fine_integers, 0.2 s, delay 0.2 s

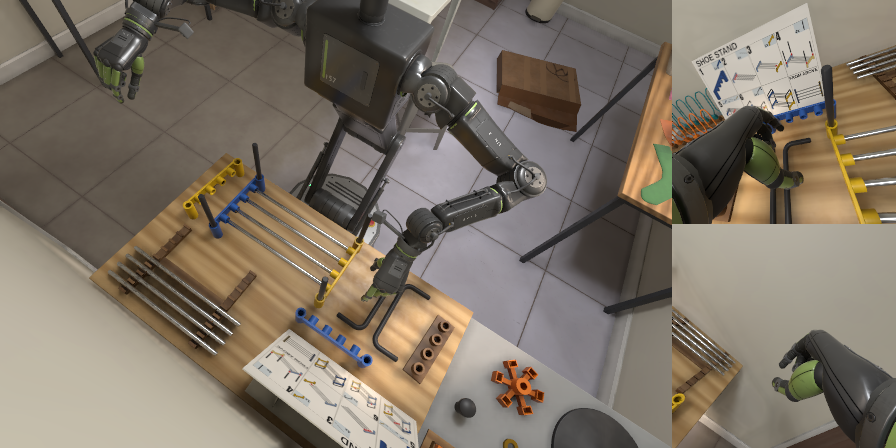R 498 -360 403, 42 0 -91, 89 18 42, 7, tips 15 31 125, 16 63 125, 6 43 74, -10 40 66, -22 39 59. L 459 341 169, 9 -23 -97, -97 -25 -3, 50, tips 15 -3 124, 15 -91 125, 6 -44 74, -10 -40 66, -22 -39 59. Base. Camera 793 339 1037, -43 -17 -89, -55 83 11
49832,-35973,40339,17852,21324,3977,709,1492,3080,12450,1565,6253,12518,635,4326,7407,-953,4016,6612,-2154,3884,5938,45934,34107,16909,23614,-18355,3213,4971,1543,-258,12417,1542,-9091,12511,584,-4368,7397,-957,-4039,6555,-2164,-3935,5920,0,0,0

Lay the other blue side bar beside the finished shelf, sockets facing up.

49854,-35977,40326,17857,21325,3990,672,1556,3115,12384,1554,6260,12520,631,4332,7422,-953,4018,6624,-2127,3881,5908,48789,36175,14915,25901,-14610,4836,4957,1538,-269,12419,1546,-9109,12510,583,-4365,7328,-957,-4039,6565,-2150,-3936,5929,-2,1,-2
